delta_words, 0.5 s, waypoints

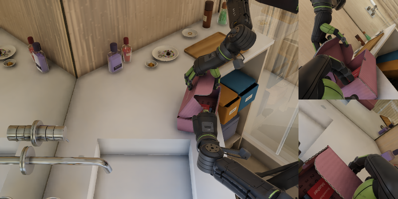R 187 721 844, 2 100 2, -100 2 8, 70, tips 15 4 124, 24 90 125, 6 89 125, -10 40 61, -22 40 58. L 191 794 718, 2 79 61, -7 61 -79, 27, tips 15 -26 124, 23 -68 126, 6 -68 125, -10 -40 66, -21 -39 60. Base. Camera 1715, 0 68 73, 100 0 0

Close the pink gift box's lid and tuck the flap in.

R down 6 tipright 1 close 14t499503500i501499500m500500500r500500503l500500500 L down 14 tipaway 0 close 1t500500500i501500500m500500500r500500500l501500500 B500500500
